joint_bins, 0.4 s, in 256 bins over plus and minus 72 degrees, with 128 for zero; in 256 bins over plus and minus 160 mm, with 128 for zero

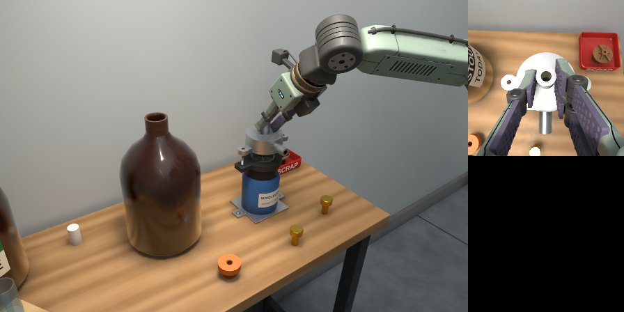R joints 45 105 -71 119 80 -80 -119, 738 168 225, 58 19 -79, 31 -95 0, 21. Torso joints 589. Base. Camera 50 493 584, 81 -30 -51, -33 -94 3

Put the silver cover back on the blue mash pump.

127 127 127 128 128 128 128 0 128 128 128 128
